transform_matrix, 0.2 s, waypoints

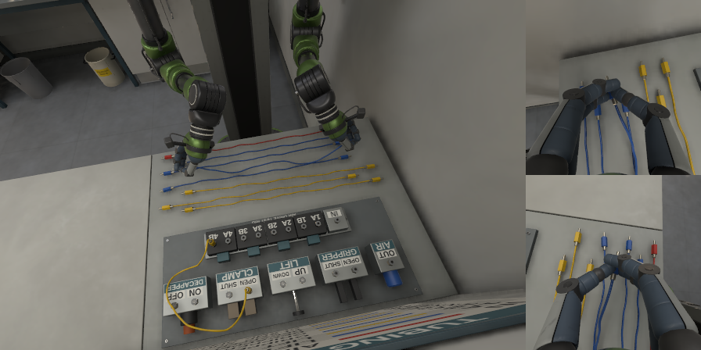R 397 -230 88, -1 -64 -77, -97 -18 16, 0, tips 0 -5 141, 12 -4 143, -12 13 147. L 396 303 78, 1 66 -75, 97 -20 -17, 0, tips 0 5 142, 12 1 143, -12 -12 146. Base. Camera 813 -20 707, -48 4 -87, 17 98 -5
right matrix: 0.236 -0.972 -0.007 0.397 -0.751 -0.177 -0.636 -0.230 0.617 0.155 -0.771 0.088; gripper: 0.000; thumb: 0.000 -0.005 0.141; index: 0.012 -0.004 0.143; middle: -0.012 0.013 0.147
left matrix: 0.258 0.966 0.008 0.396 0.722 -0.198 0.663 0.303 0.642 -0.166 -0.748 0.078; gripper: 0.000; thumb: 0.000 0.005 0.142; index: 0.012 0.001 0.143; middle: -0.012 -0.012 0.146
base: 0.000 0.000 0.000

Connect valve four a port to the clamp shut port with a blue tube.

right matrix: -0.089 -0.995 0.038 0.400 -0.907 0.066 -0.416 -0.233 0.411 -0.071 -0.909 0.138; thumb: 0.000 0.005 0.137; index: 0.012 -0.009 0.140; middle: -0.012 -0.003 0.140
left matrix: -0.024 0.997 0.079 0.401 0.881 -0.016 0.473 0.220 0.473 0.080 -0.877 0.120; thumb: 0.000 -0.011 0.133; index: 0.012 0.010 0.137; middle: -0.012 0.008 0.137
